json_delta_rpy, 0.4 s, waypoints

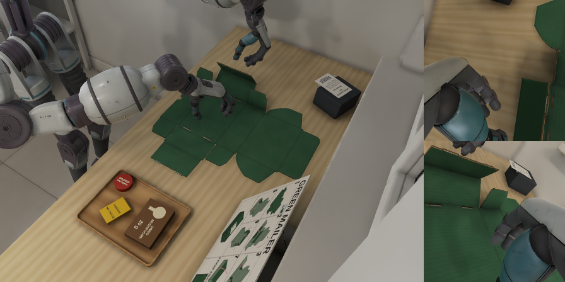R 640 30 61, 7 1 -100, 77 64 6, 68, tips 21 13 153, 30 100 154, 6 102 154. L 660 280 120, -47 -22 -85, -70 -49 51, 33, tips 21 -32 154, 30 -86 155, 6 -85 155. Base. Camera 945 -738 928, -23 59 -78, 92 39 2

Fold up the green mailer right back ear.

{"right": {"position": {"x": 39.1, "y": -81.8, "z": -7.9}, "rotation": {"roll": 7.8, "pitch": -7.4, "yaw": 0.3}, "grip": 0.31, "thumb": {"thumb_x": 0.1, "thumb_y": 16.0, "thumb_z": 0.0}, "index": {"index_x": 0.0, "index_y": -18.0, "index_z": 0.0}, "middle": {"middle_x": 0.0, "middle_y": -18.1, "middle_z": 0.0}}, "left": {"position": {"x": -9.5, "y": -53.1, "z": 77.8}, "rotation": {"roll": -0.6, "pitch": -10.5, "yaw": -27.7}, "grip": 0.55, "thumb": {"thumb_x": -0.1, "thumb_y": 18.1, "thumb_z": 0.0}, "index": {"index_x": -0.7, "index_y": -16.7, "index_z": 0.0}, "middle": {"middle_x": 0.0, "middle_y": -18.0, "middle_z": -0.1}}, "base": {"forward": -0.3, "left": -0.1, "turn_left": 0.0}}
